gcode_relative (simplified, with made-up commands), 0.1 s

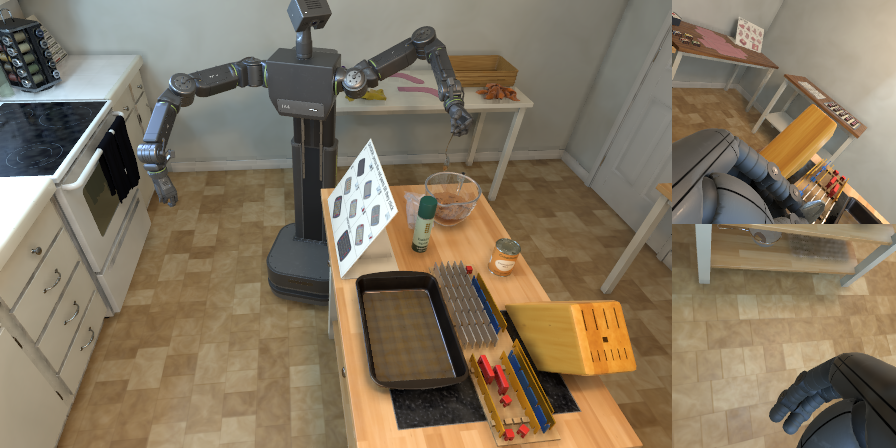R 571 -394 950, -27 -44 -85, 43 74 -52, 30, tips 13 18 105, 20 60 105, 5 61 105, -8 34 55, -18 33 50. L 400 594 1267, 88 -35 -32, -33 -94 13, 0, tips 15 -32 104, 20 -41 105, 5 -41 103, -9 -36 47, -18 -36 43. Base. Camera 1678 447 1894, -75 -14 -64, -20 98 3

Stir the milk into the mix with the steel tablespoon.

T1 G91 G1 X0.0 Y0.0 Z0.0 A0.0 B0.0 C0.0 S30.1
T2 G91 G1 X-1.0 Y1.6 Z-20.5 A0.4 B-1.4 C-0.3 S0.0
